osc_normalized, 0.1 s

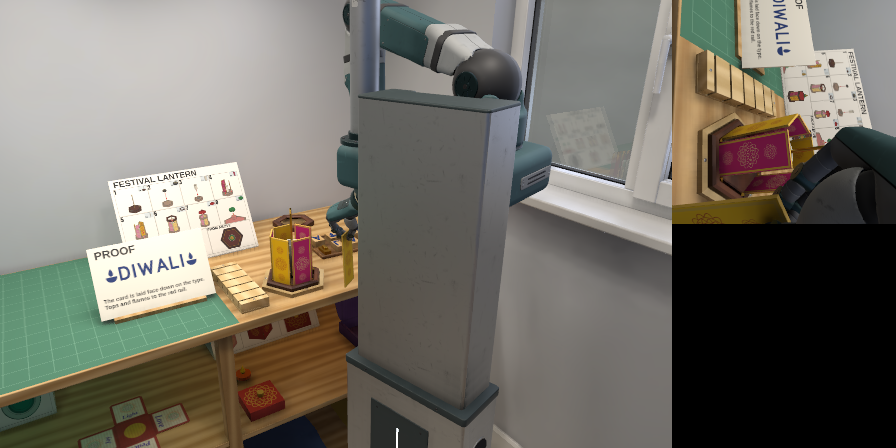R 134 406 197, 42 21 -88, -37 93 5, 0, tips 15 38 124, 20 52 125, 4 53 125. Base. Camera -785 -462 729, 66 65 -37, 70 -72 -1

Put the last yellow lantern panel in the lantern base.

[0.000, 0.000, 0.000, 0.000, 0.000, 0.000, 1.00, 0.000, 0.000, 0.000, 0.000, 0.000, 0.000, 0.000, 0.000, 0.000, 0.175, 0.003, 0.064]
